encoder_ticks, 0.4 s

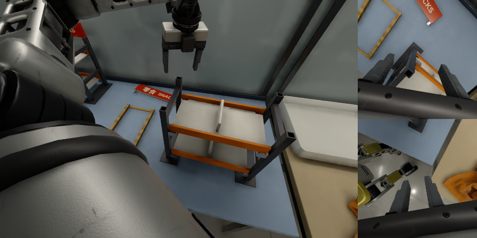R joints 92 53 -78 120 -72 93 1, 348 -153 283, -11 20 -97, 91 -36 -18, 28. L joints 116 69 -104 111 -86 100 98, 400 350 295, 3 15 -99, 85 -53 -5, 84. Torso joints 441. Base. Head 45 49. Camera 95 55 531, 46 46 -75, 71 -71 0
3093,2653,1165,3409,1230,3103,2061,28,3364,2831,867,3307,1071,3191,3163,84,441,0,0,2048,2559,2605

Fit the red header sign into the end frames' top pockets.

3090,2653,1163,3411,1227,3101,2061,28,3310,2878,795,3178,975,3110,3164,84,444,0,0,2048,2559,2605
